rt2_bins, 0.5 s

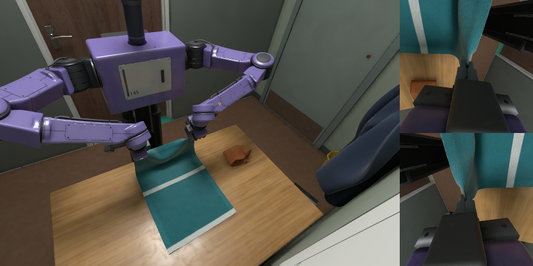R 293 -127 947, -34 0 -94, 94 0 -34, 4. L 292 120 948, -34 0 -94, -94 0 34, 6. Base. Camera 811 -199 1597, -58 40 -71, 50 86 8

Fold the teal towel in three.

0 145 129 121 127 137 128 255 144 128 121 127 135 128 234 128 128 128
